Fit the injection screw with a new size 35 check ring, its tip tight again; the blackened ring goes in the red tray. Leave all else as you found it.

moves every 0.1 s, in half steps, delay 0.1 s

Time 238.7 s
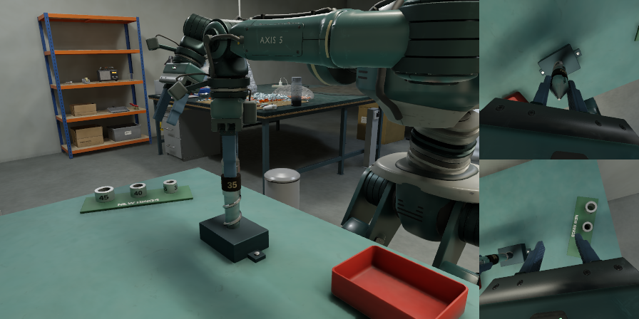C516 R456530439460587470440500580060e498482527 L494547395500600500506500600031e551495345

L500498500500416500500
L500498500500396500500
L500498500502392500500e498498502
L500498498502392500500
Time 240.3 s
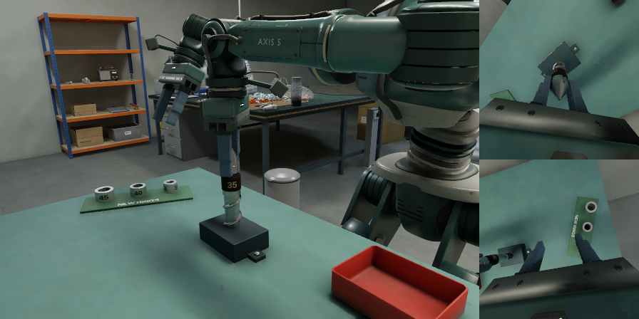C516 R455530439460587470440500580060e498482527 L493547395500600500483500402031e551496345

L504494499500392500500
L504494499500392500500e503498497
L504494501500392500500
L504494501500392500500
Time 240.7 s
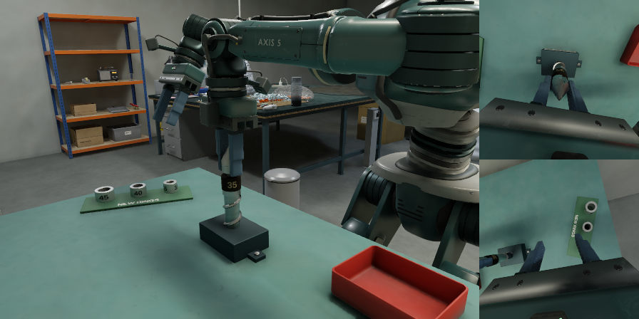C516 R455530439460587470440500580060e498482527 L494547394500600500559500419031e551497345

L504494501500392502500
L504494501500390502500e503498497
L504492501502390502500
L503492503502392502500
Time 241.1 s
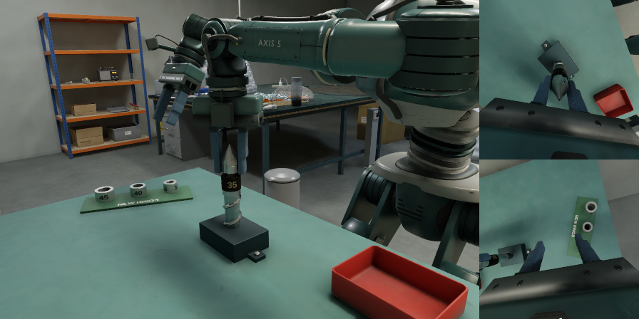C516 R455530439460587470440500580060e498482527 L494547394500600500599500487031e551498345

L502492502502400502500
L502492502502436502500e500498498
Le501490496
hold
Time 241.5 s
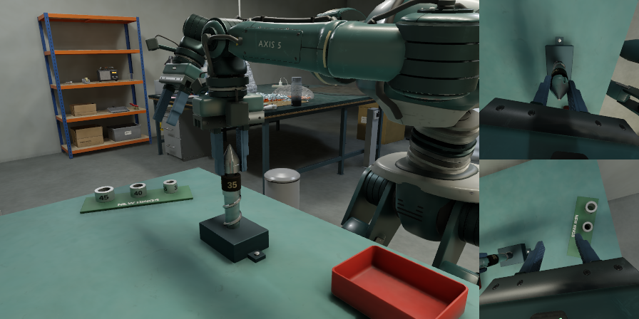C516 R456530439460587470440500580060e498482527 L494547394501600500590500543031e551499345

hold
L502492502500500502510
hold
hold
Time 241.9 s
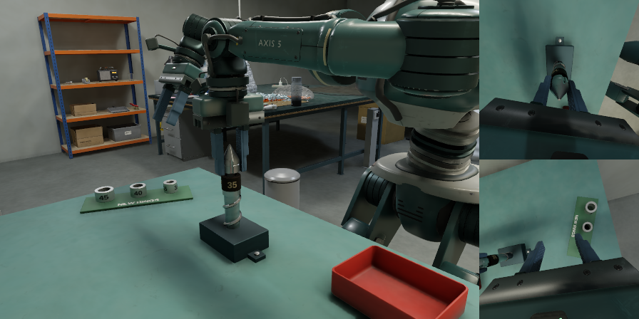C516 R455530439460587470440500580060e498482527 L494546395500600500590500544036e551498345

hold
L498502498500508500500
L500502498500546500500
L500502500500586498500
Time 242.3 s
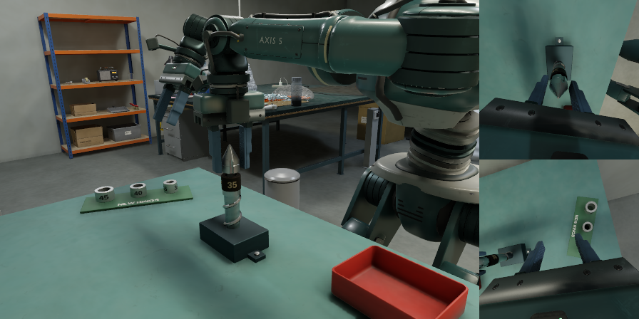C516 R456530439460587470440500580060e498482527 L494546395500600500592500538041e551497345

L500502500500604498500
L500502500498608500500
L500500500498608500500e500490500
L500500500500608500500
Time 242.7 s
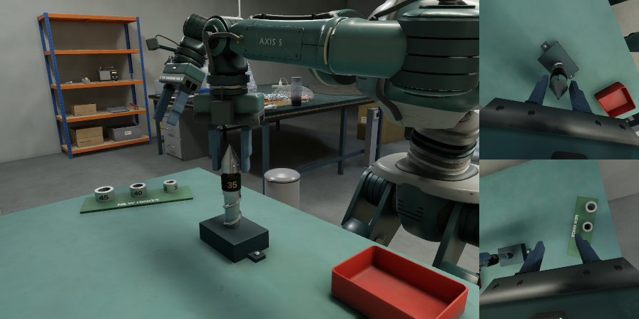C516 R456530439460587470440500580060e498482527 L494546394500600500593500464041e551498345

L500500500500608500500
L500502500500608498500
L500500500498608498500
L500500500500608500500e500490498
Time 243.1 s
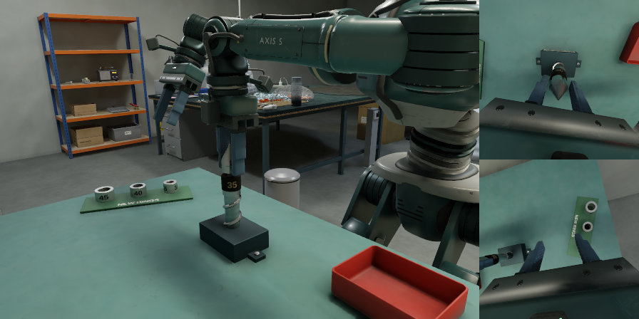C516 R456530439460587470440500580060e498482527 L494546394500600500548500412041e551497345

L500500500500608500500
L500500500500608500500
L500502502498610500500
L500500500498610500500
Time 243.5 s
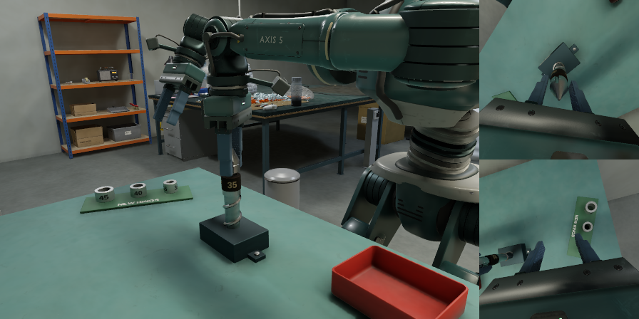C516 R456530439460587470440500580060e498482527 L494546395500600500460500408041e551496345

L500500500498608498500
L500500500500608498500e500496500
L500502500500608500500
L500500498500608500500
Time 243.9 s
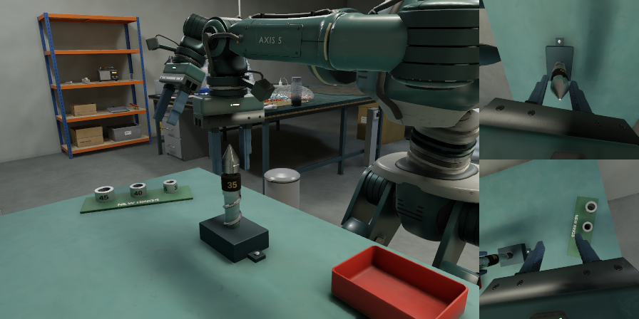C516 R456530439460587470440500580060e498482527 L494546395500600500406500465041e551496345

L500500500500608500500
L500500500498608500500e500494500
L500502500498608500500
L500500502500608500500
